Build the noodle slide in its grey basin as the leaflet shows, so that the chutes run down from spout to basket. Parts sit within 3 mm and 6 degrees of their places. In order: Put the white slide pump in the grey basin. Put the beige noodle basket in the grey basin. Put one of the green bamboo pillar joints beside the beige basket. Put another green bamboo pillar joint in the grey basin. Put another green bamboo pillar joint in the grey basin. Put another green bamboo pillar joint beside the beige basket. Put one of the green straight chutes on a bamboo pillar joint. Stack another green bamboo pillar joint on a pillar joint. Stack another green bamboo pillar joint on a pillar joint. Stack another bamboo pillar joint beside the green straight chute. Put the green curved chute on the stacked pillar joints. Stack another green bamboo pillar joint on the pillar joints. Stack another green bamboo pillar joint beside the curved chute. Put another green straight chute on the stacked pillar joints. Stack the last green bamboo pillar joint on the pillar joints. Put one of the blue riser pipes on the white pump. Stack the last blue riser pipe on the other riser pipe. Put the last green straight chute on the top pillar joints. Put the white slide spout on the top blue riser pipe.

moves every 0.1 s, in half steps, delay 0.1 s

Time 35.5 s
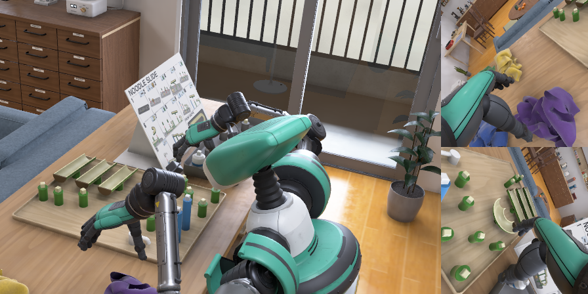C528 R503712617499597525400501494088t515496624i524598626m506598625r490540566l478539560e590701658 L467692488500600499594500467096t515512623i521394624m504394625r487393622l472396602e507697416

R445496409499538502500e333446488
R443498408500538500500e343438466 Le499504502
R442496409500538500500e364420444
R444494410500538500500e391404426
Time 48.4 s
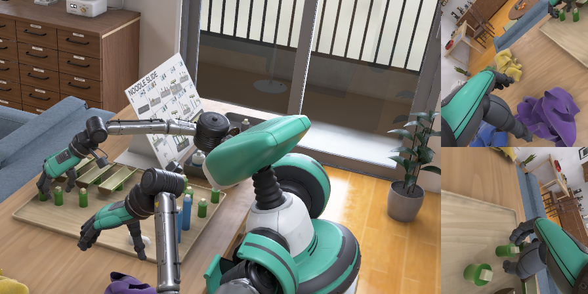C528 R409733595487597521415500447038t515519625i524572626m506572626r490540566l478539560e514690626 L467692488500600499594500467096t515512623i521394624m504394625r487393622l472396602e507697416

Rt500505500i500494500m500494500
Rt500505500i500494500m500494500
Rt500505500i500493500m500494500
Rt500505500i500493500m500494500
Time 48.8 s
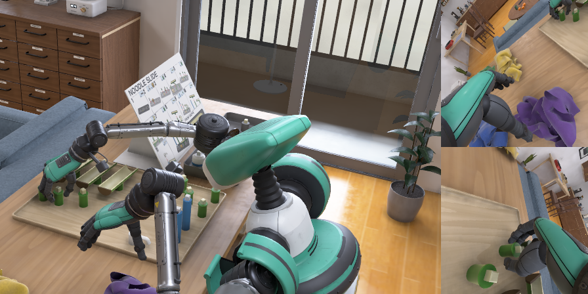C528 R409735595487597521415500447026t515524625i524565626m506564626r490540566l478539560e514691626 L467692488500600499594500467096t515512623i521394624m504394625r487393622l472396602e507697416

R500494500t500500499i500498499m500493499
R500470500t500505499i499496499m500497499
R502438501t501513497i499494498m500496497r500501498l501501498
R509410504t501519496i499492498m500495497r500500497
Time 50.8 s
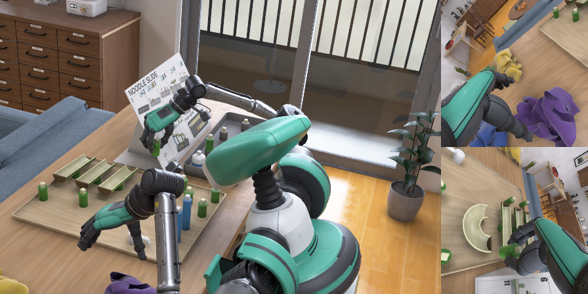C528 R475710635484597521419499442019t515527624i524561626m505559626r490542556l478542551e576695659 L467692488500600499594500467096t515512623i521394624m504394625r487393622l472396602e507697416

R579502583499496497500
R571500592
R566500596499498497500
R562500598501498498500
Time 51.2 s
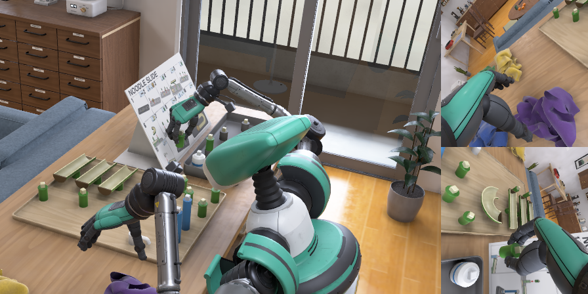C528 R493710655484597520421499439019t515527624i524561626m505559626r489543556l478542551e593703658 L467692488500600499594500467096t515512623i521394624m504394625r487393622l472396602e507697416

R560500597501496498500
R560500597
R560500597501498498500
R560500597501498498500
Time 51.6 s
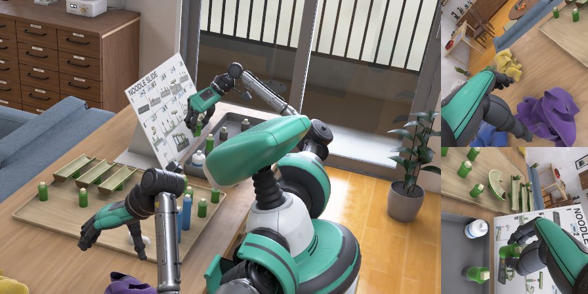C528 R505710676483597520422499437019t515527624i524561626m505559626r489543556l478542551e596704657 L467692488500600499594500467096t515512623i521394624m504394625r487393622l472396602e507697416

R560498597501498498500
R562498596501496498500
R560500594
R559500596501498498500
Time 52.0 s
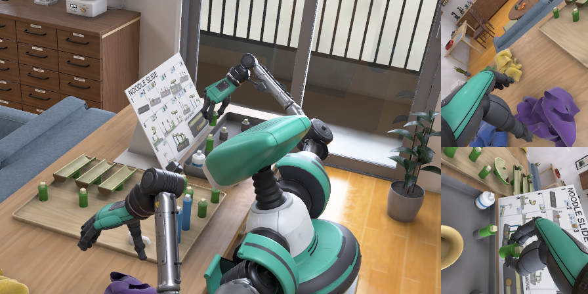C528 R518710697483597519424499435019t515527624i524561626m505559626r489543556l478542551e593703657 L467692488500600499594500467096t515512623i521394624m504394625r487393622l472396602e507697416

R557504592501498498500
R539524564
R519542534
R507532514
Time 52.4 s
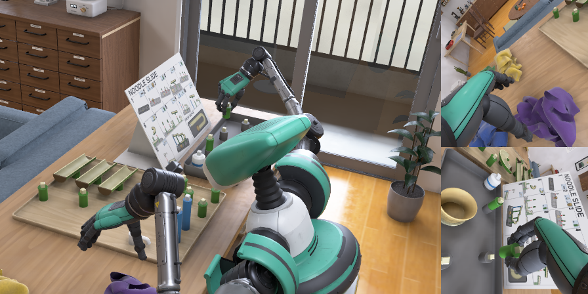C528 R527713714482597519425499434019t515527624i524561626m505559626r489543556l478542551e588701659 L467692488500600499594500467096t515512623i521394624m504394625r487393622l472396602e507697416

hold
hold
hold
R493514500498494499500
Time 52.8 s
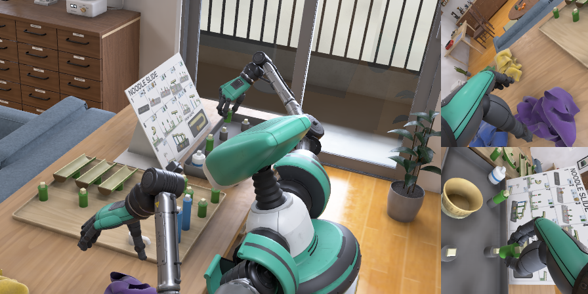C528 R528716715483597519424500434019t515527624i524561626m505559626r489543556l478542551e588701658 L467692488500600499594500467096t515512623i521394624m504394625r487393622l472396602e507697416

R487530498496490495500
R488536500496492495500
R496532499497496498500
R500528500
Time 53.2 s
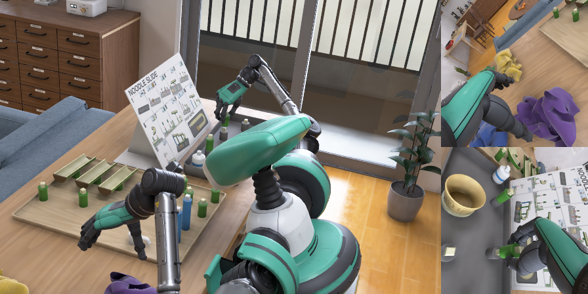C528 R526721715485597517428500431019t515527624i524561626m505559626r489543556l478542551e586701659 L467692488500600499594500467096t515512623i521394624m504394625r487393622l472396602e507697416

R500524500
R502524501
Ri499490497m501495498
hold
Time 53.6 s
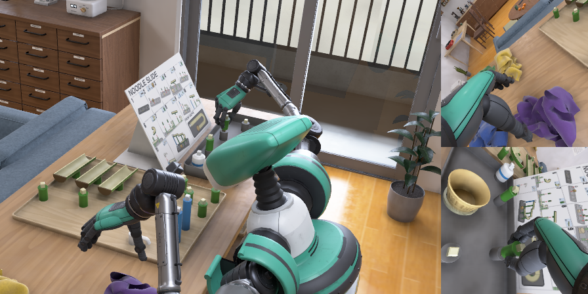C528 R526725714484598516428500430017t515527624i524561626m505557625r489543556l478542551e587702659 L468692488500600500594500467096t515512623i521394624m504394625r487393622l472396602e507697416

hold
R501492503
R501480503
R499482502t501514496m500497498
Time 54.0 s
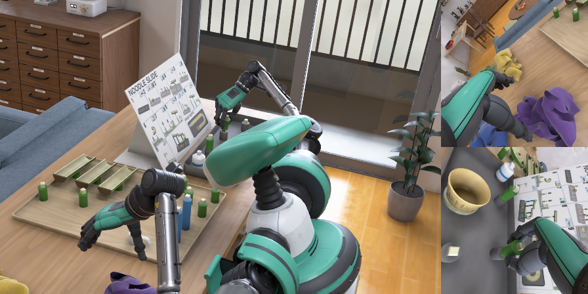C528 R526725715485598516428500430017t515527624i525561626m506558625r489543556l478542551e587702659 L467692488500600499594500467096t515512623i521394624m504394625r487393622l472396602e507697416

Rt501512497i498491497m500498499
R501496498
hold
R500496500
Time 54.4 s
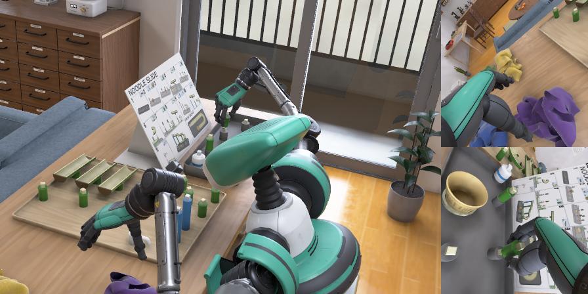C528 R525723715485598516428500430018t515527624i525561626m507559625r489543556l478542551e586701659 L467692488500600499594500467096t515512623i521394624m504394625r487393622l472396602e507697416

R499486502497504498500
R499476502491510496500
R496484502483516493500
R497498505479522491500t502513497
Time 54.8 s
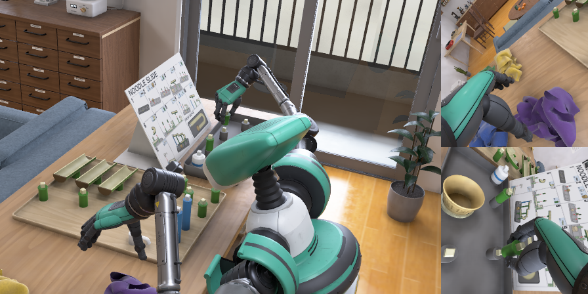C528 R525719715487598512425498434018t515527624i525561626m507559625r489543556l478542551e581700659 L467692488500600499594500467096t515512623i521394624m504394625r487393622l472396602e507697416

R496506507479522491500
R497506505483518493500t502514497i497490497m499496499
R499502502491510496500
Rt503514496m500496498
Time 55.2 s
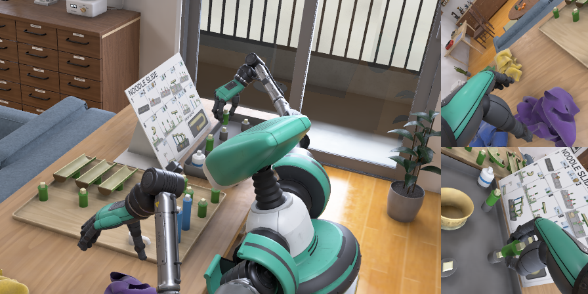C528 R525720716493600500417495445018t515527624i525562626m506559625r489543556l478542551e576698660 L467692488500600499594500467096t515512623i521394624m504394625r487393622l472396602e507697416

Rt503515496i498489496
R500500500
hold
hold
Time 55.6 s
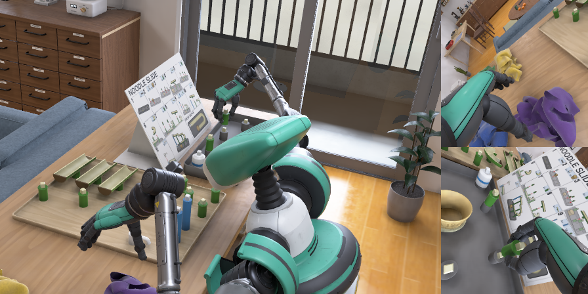C528 R525720716494600499416495447018t516528624i524562626m506558625r489543556l478542551e576698660 L467692488500600499594500467096t515512623i521394624m504394625r487393622l472396602e507697416

R502510501501496498500
R502520501503490499500
R500524500503492499500
R500524500
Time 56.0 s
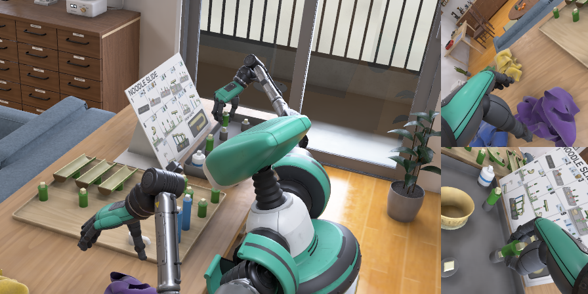C528 R525723716495600500418496443018t516528624i524562626m506558625r489543556l478542551e575699660 L467692488500600499594500467096t515512623i521394624m504394625r487393622l472396602e507697416

R503524499
R500524500
R500516500
hold
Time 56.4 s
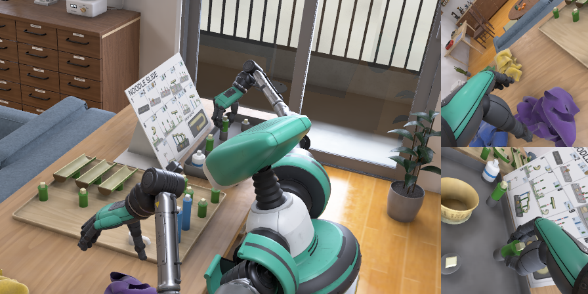C528 R525728716495600500418496443017t516527624i524562626m506558625r489543556l478542551e578701660 L468692488500600499594500467096t515512623i521394624m504394625r487393622l472396602e507697416

Rt501517495i498488496
hold
Rt501513496i498491497m500497499
Rt501504499i499497499m500499500
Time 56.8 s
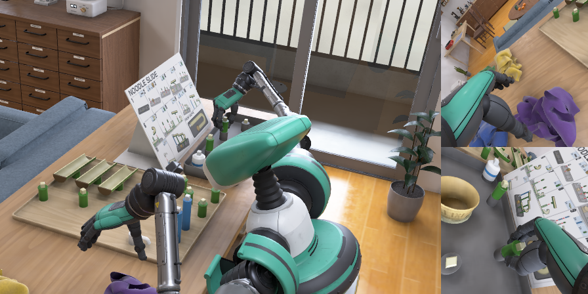C528 R525728716495600500418496443017t515527624i524561626m506558625r489543556l478542551e578701660 L467692488500600499594500467096t515512623i521394624m504394625r487393622l472396602e507697416

R499500502t500499500i500501500m500501500
Rt500499500i500502500
Rt500498500i500502500m500502500
Rt500498500i500502500m500503500
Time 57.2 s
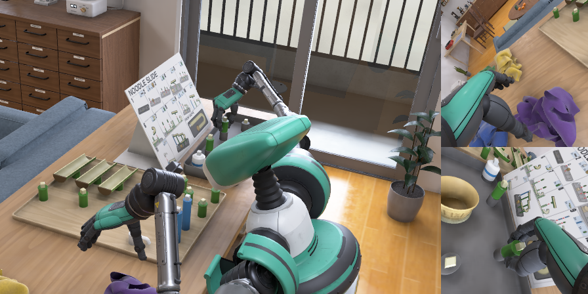C528 R525729716495600500418496443022t515525624i524564626m506560625r489543556l478542551e577701660 L467692488500600499594500467096t515512623i521394624m504394625r487393622l472396602e507697416

R501498498t500495500i500507500m500508500r500499501l500499501
R501496498t500491500i500511500m500514500r501497503
R500492500t500487500i499515500m500518501r500498506l501498505
R500470500t500490500l501499503
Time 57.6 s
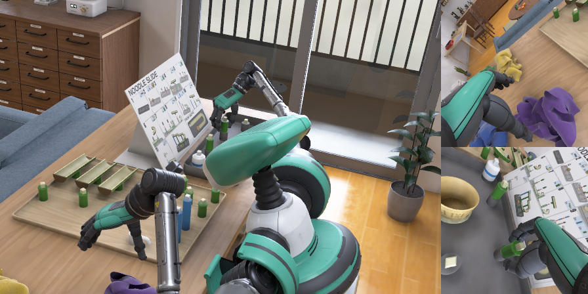C528 R525728716495600500418496443043t515517624i524575626m506574625r490540559l478540553e577701660 L467692488500600499594500467096t515512623i521394624m504394625r487393622l472396602e507697416

R499442497t500496500m500508500r500500503l501499506
R497416491r500500502
R492404480502498501500r500500502l501499504
R484428463r500500502l500500502
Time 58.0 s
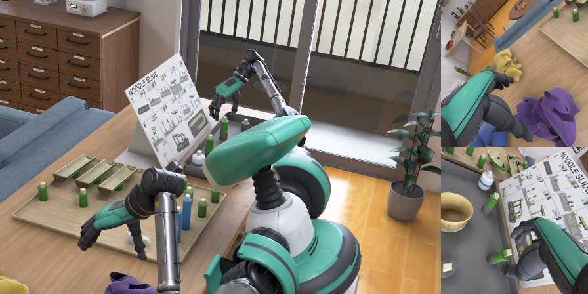C528 R524712714494600501418495442054t515512624i523581626m506581625r490540563l479539558e572694659 L467692488500600499594500467096t515512623i521394624m504394625r487393622l472396602e507697416

R479462448504498501500r500500502
R477484440504498501500r500500502
R470492425505496503500r500500502
R462502405506496506500l501500500
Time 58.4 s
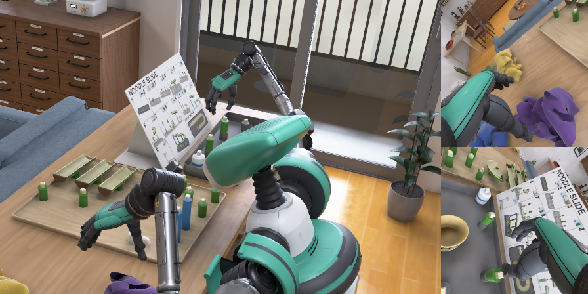C528 R519706701493600505420497441054t515512624i523581626m506581625r490540565l478539559e583699659 L467692488500600499594500467096t515512623i521394624m504394625r487393622l472396602e507697416

R458508393506496506500
R456510389504494505500
R456510389504494505500
R456512389506496506500
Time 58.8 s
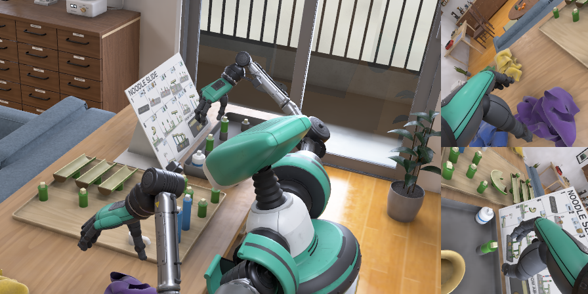C528 R511709678490599509422498438054t515512624i523581626m506581625r490540566l479539560e595703657 L467692488500600499594500467096t515512623i521394624m504394625r487393622l472396602e507697416

R456510389506496506500e520510494
R456510389506494506500e508508498
R454512391504494505500e502504501
R456510389503494507500e495498504
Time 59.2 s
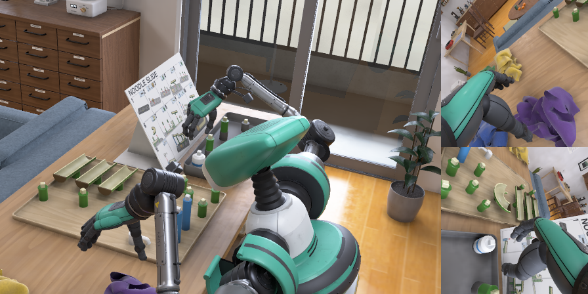C528 R503710658486598514424499436054t515512624i523581626m506581625r490540566l479539560e597704656 L467692488500600499594500467096t515512623i521394624m504394625r487393622l472396602e507698416

R456510389504494508500
R453512390506494506500
R443512398506494506500
R430512406506494506500e437482516
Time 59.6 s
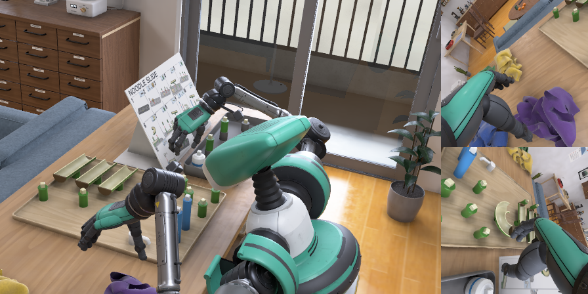C528 R492713633481597518426499432054t515512624i523581626m506581625r490540566l479539560e590703658 L467692488500600499594500467096t515512623i521394624m504394625r487393622l472396602e507697416

R415510425506494506500e422474513 Le507498497
R403510443506494506500e411472511
R393512458506496506500
R388512467506496506500
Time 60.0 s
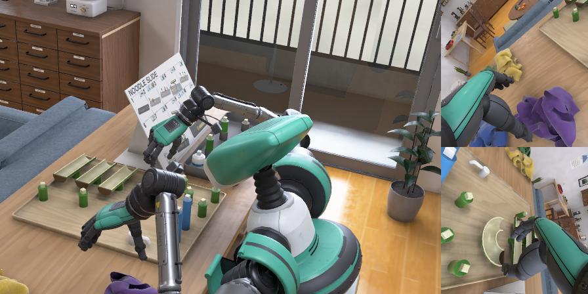C528 R473715619477595522429499430054t515512624i523581626m506581625r490540566l479539560e571697659 L468692488500600499594500467096t515512623i521394624m504394625r487393622l472396602e507697416

R387510471506494509500
R389510475506494509500e405484481
R389510475507496507500
R388510474507496507500
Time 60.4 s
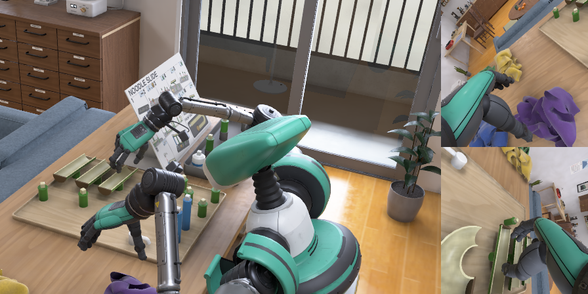C528 R449717613473593525432500427054t515512624i523581626m506581625r490540566l479539560e550694655 L468692488500600499594500467096t515512623i521394624m504394625r487393622l472396602e507697416

R386512473507496507500
R387512476507496507500
R389512475506496509500e414496446
R389512475506494509500e415496437
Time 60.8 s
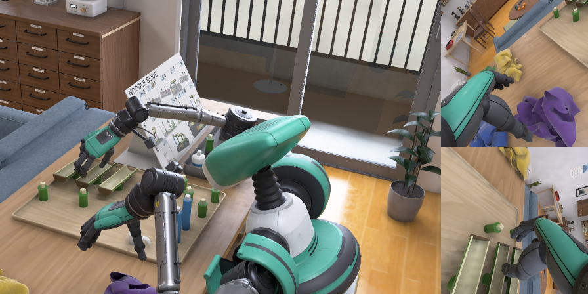C528 R428719607469591528434500425054t515512624i523581626m506581625r490540566l479539560e534694647 L467692488500600499594500467096t515512623i521394624m504394625r487393622l472396602e507697416

R388510474506494509500e415500425
R387512476507496507500
R402510478507496507500
R420510483506496506500
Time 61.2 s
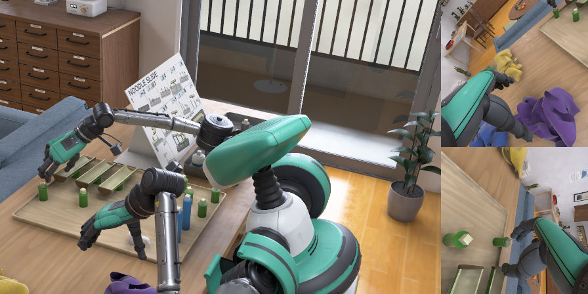C528 R404721601464588530437500423054t515512624i523581626m506581625r490540566l479539560e516693630 L467692488500600499594500467096t515512623i521394624m504394625r487393622l472396602e507697416

R451506491
R479502498502500504500
hold
hold
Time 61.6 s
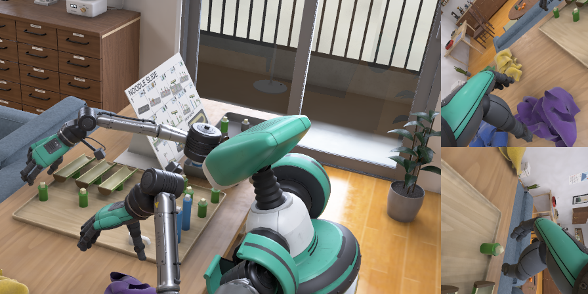C528 R395722599461587531438500422054t515512624i523581626m506581625r490540566l479539560e508695617 L467692488500600499594500467096t515512623i521394624m504394625r487393622l472396602e507697416

hold
R500500500
R503504499t500504500i500496500m500496500
R506516499498504499500t500505500i500495500m500495500
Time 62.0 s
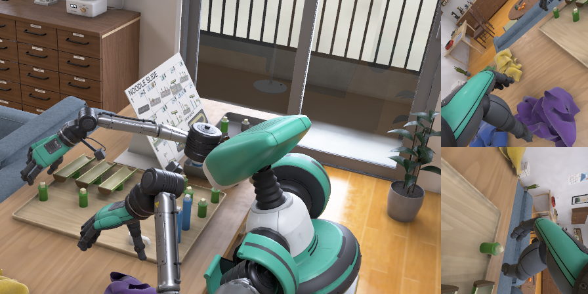C528 R395722599461586531438500422054t515513624i523581626m506581625r490540566l479539560e508695617 L467692488500600499594500467096t515512623i521394624m504394625r487393622l472396602e507697416

R507530497498508499500t500505500i500495500m500495500
R507542497498508499500t500504500i500494500m500495500
R505546496t500504500i500494500m500495500
R503540499500502500500t500504500i500494500m500495500
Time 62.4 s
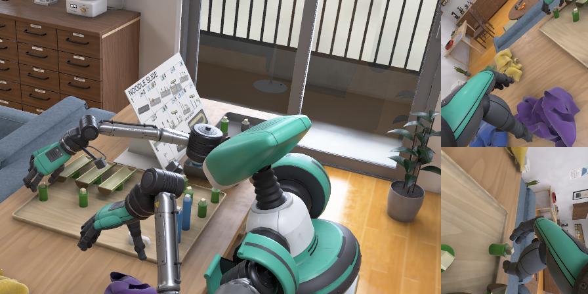C528 R397731598463587532434500425039t515519624i523573626m506574625r490540566l479539560e510698621 L467692488500600499594500467096t515512623i521394624m504394625r487393622l472396602e507697416

R500530500t500504500i500494500m500495500
R500516500t500504500i500494500m500495500
Rt499504500i500493500m500495500
Rt499504500i500493500m500495500
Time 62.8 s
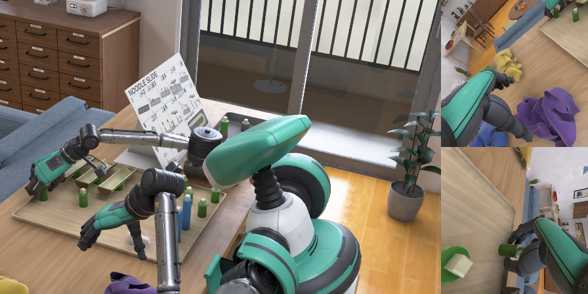C528 R397735598463587533434500425028t515523624i523565626m506568625r490540566l479539560e510700621 L467692488500600499594500467096t515512623i521394624m504394625r487393622l472396602e507697416

R502498501t500505500i500493499m500495500
R502490501t500501500i500498499m500495500
R500462500m500495500e499476494
R500430500m500495500
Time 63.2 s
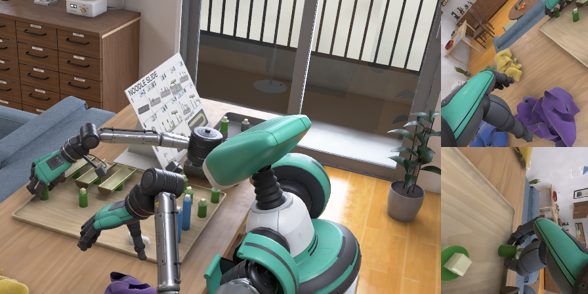C528 R397732598463587532434500425023t515524625i524562625m506562625r490540566l479539560e510698621 L467692488500600499594500467096t515512623i521394624m504394625r487393622l472396602e507697416

R504402501t501505499i500498499m500500499
R514392504500502500500t501513497i499495499m500498498r500500498l500500499
R537400517499504502500t501519495i499492498m499495497r500500497l500500497
R560422532500506500500t501519495i498491497m499492497e547462555
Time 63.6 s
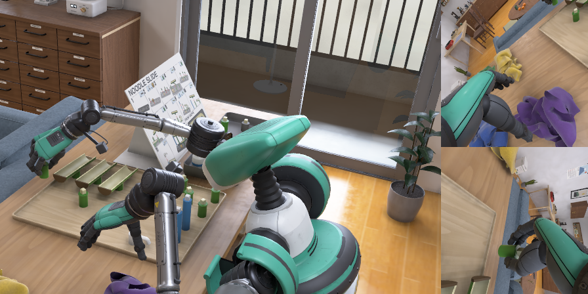C528 R400711600463587533433500426021t515526624i524562626m506562625r490540565l479539558e511689621 L467692488500600500594500467096t515512623i521394624m504394625r487393622l472396602e507697416

R582454547500508500500i498490497r500500497l501500497e566476582
R596480551500510500500r500500497e581490592
R602498555498510499500i499490497l501501498e586500588
R602504555498510499500r500500497l500500498e593506578
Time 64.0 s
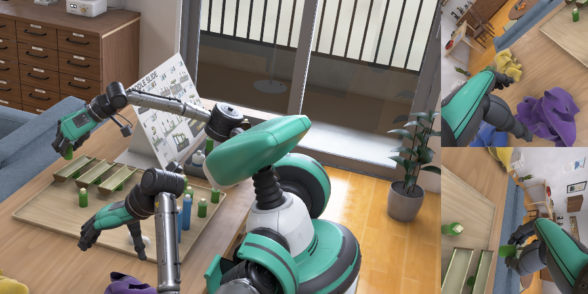C528 R419705611465587536428499431020t515527624i523562625m506562625r490540561l479540555e527686639 L467692488500600499594500467096t515512623i521394624m504394625r487393622l472396602e507697416

R603504554499510497500
R604502554499512497500r500501497l500500498
R604504554499512497500
R602504555501510498500
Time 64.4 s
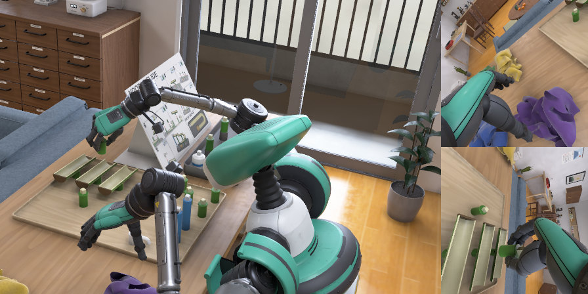C528 R438706622467587538423499436020t515527624i524561625m506562625r490540558l479540553e542688650 L467692488500600499594500467096t515512623i521394624m504394625r487393622l472396602e507697416

R602504555501510498500r500501498l500501498
R602504555499510497500e598520526
R604504554499510497500e601522514
R604502554498512499500r499502499l500501499e600524508
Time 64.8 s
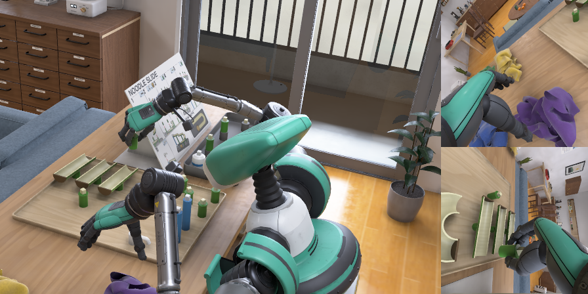C528 R459706634470586540419499441020t515527624i524561625m506562625r490541556l478541551e562693658 L467692488500600499594500467096t515512623i521394624m504394625r487393622l472396602e507697416

R602506555499512497500
R600504559499510497500
R597504564499510497500
R593504570501512498500
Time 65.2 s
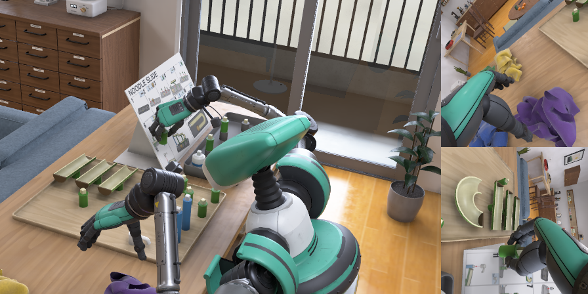C528 R482707649474587543414499449020t515527624i524561625m506562625r490543556l478542550e588701659 L467692488500600499594500467096t515512623i521394624m504394625r487393622l472396602e507697416

R585504578501512498500
R578504585499510497500
R575504590499510497500
R571504592501512498500
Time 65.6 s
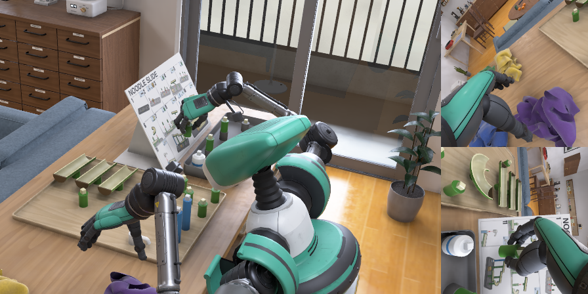C528 R499708667478587545410500455020t515527624i524561625m506562625r490543556l478542550e602707654 L467692488500600499594500467096t515512623i521394624m504394625r487393622l472396602e507697416

R569502591500512500500e534520484
R569502591500510500500e528520487
R569502591501510498500e519516489
R569502591501512498500e515510491
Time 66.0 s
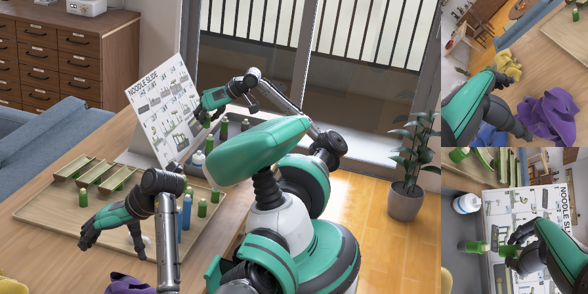C528 R513708687481587546407499462020t515527624i524561625m506562625r490543556l478542550e608711651 L467692488500600499594500467096t515512623i521394624m504394625r487393622l472396602e507697416

R569504591501512498500e512508493
R569502591501510498500
R569502591500510500500
R569502591500512500500
